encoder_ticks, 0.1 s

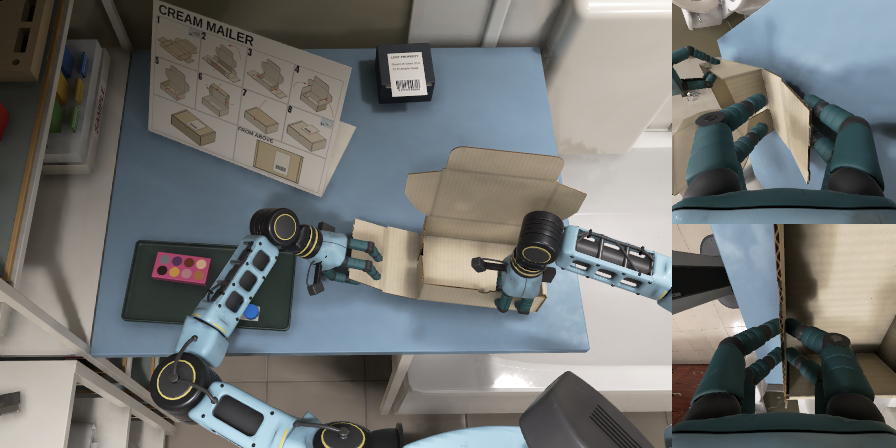R joints 84 30 -86 104 93 -94 78, 406 -65 928, -14 1 -99, 99 -8 -14, 0, tips 19 -6 130, 19 6 130, -19 7 130, -19 -6 130. L joints 49 67 -53 98 121 -74 -75, 451 208 934, -6 -74 -67, 5 67 -74, 37, tips 18 27 131, 19 -26 131, -19 -26 131, -19 28 131. Torso joints 674. Base. Camera -14 242 2159, 41 2 -91, 5 -100 0
3002,2394,1072,3230,3107,976,2939,0,19,-6,130,19,6,130,-19,7,130,-19,-6,130,2603,2812,1441,3167,3422,1205,1197,37,18,27,131,19,-26,131,-19,-26,131,-19,28,131,674,0,0,2048

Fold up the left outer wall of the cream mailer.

2994,2415,1042,3317,3015,1019,3002,0,19,14,118,19,-25,109,-19,-21,111,-19,25,108,2653,2800,1449,3211,3419,1195,1280,37,18,27,131,19,-26,131,-19,-27,131,-19,27,131,674,0,0,2048
